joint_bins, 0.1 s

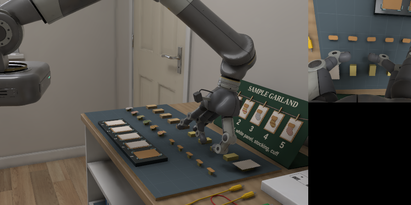R joints -10 59 -31 79 3 76 -153, 632 -119 54, -25 -3 -97, -27 96 4, 41, tips 0 -34 158, 30 125 157, 0 31 160, -30 125 157. Torso joints 819. Base. Camera 334 -977 427, 15 95 -26, 99 -15 2

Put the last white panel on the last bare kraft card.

134 138 128 106 120 143 126 69 128 128 128 128 128 128 128 128 128 128 128 128 128 128 128 128
